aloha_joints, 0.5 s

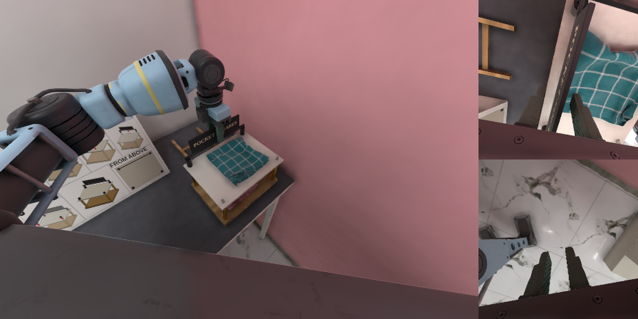R joints 30 48 -105 86 2 -37 99, 62 -319 503, 0 0 -100, -1 -100 0, 22. L joints 101 26 -80 79 84 -96 13, 558 146 1007, -1 -1 -100, -64 -77 1, 36. Torso joints 474. Base. Head 8 50. Camera 144 11 1390, 64 9 -77, 14 -99 0
[1.765, 0.455, -1.391, 1.381, 1.460, -1.676, 0.219, 0.33, 0.530, 0.834, -1.841, 1.507, 0.042, -0.653, 1.732, 0.20, 0.474, 0.000, 0.000, 0.000, 0.139, 0.872]

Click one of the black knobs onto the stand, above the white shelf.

[1.849, 0.589, -1.351, 1.529, 1.539, -1.763, 0.342, 0.33, 0.531, 0.834, -1.840, 1.509, 0.042, -0.655, 1.732, 0.20, 0.474, 0.000, 0.000, 0.000, 0.139, 0.870]
